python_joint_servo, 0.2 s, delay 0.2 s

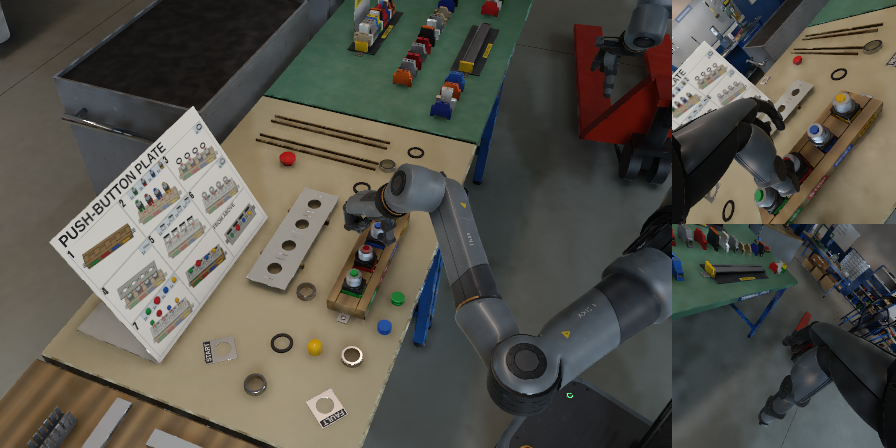R joints 75 120 -72 123 -106 77 -100, 441 -429 153, 0 0 -100, 58 -82 0, 96, tips 17 -13 122, 29 106 123, 6 107 125, -18 107 121. L joints 16 79 -14 124 56 -69 46, 559 334 102, 1 -1 -100, -100 -4 -1, 29, tips 17 -14 108, 27 -78 108, 6 -43 72, -13 -40 64. Torso joints 619. Base. Camera 20 1018 991, 48 -52 -71, -74 -67 0
right.servo_j([1.310, 2.097, -1.252, 2.140, -1.846, 1.343, -1.740])
right.gripper.move(0.096)
right.move_thumb(0.017, -0.013, 0.122)
right.move_index(0.029, 0.106, 0.123)
right.move_middle(0.006, 0.107, 0.125)
right.move_ring(-0.018, 0.107, 0.121)
left.servo_j([0.280, 1.379, -0.249, 2.156, 0.983, -1.208, 0.810])
left.gripper.move(0.029)
left.move_thumb(0.017, -0.014, 0.108)
left.move_index(0.027, -0.078, 0.108)
left.move_middle(0.006, -0.043, 0.072)
left.move_ring(-0.013, -0.040, 0.064)
torso.move(0.619)
base.move(0.000, 0.000, 0.000)

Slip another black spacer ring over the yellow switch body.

right.servo_j([1.310, 2.099, -1.252, 2.140, -1.845, 1.341, -1.740])
left.servo_j([0.655, 1.127, -0.543, 2.048, 0.915, -1.313, 0.748])
left.move_index(0.026, -0.078, 0.108)
left.move_middle(0.006, -0.044, 0.075)
left.move_ring(-0.013, -0.040, 0.067)
